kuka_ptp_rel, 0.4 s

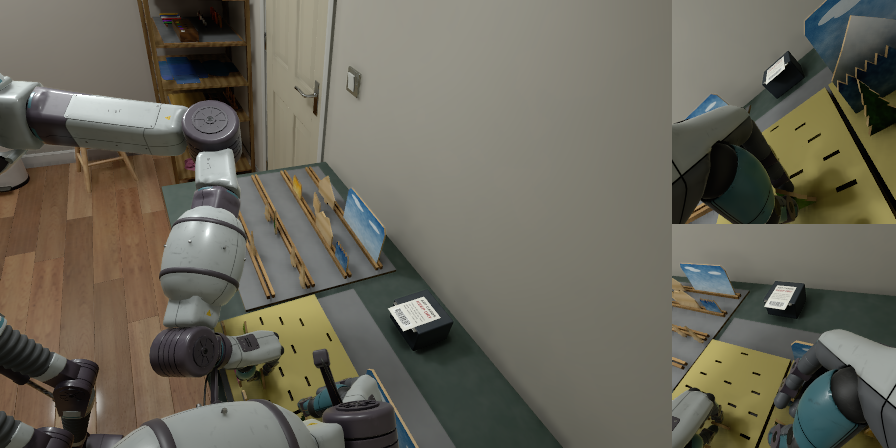R joints 133 49 -132 80 -33 55 172, 747 -278 229, -53 39 -76, 82 46 -34, 19, tips 21 38 153, 30 78 154, 6 78 154. L joints 112 2 -115 97 56 -100 128, 647 -122 73, 4 21 -98, -86 -49 -14, 0, tips 21 -43 153, 25 -66 156, 9 -56 79. Torso joints 482. Base. Camera 685 -618 881, 13 77 -62, 99 -10 9

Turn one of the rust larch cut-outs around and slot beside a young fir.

R: PTP_REL {A1 0.05, A2 0.04, A3 -0.01, A4 0.07, A5 -0.03, A6 -0.02, A7 0.02}
R: GRIP(19.4)
L: GRIP(13.2)
L: SET_thumb({thumb_x 0.0, thumb_y 8.7, thumb_z 0.3})
L: SET_index({index_x -1.7, index_y -14.6, index_z -0.6})
L: SET_middle({middle_x 0.0, middle_y 2.8, middle_z 8.6})
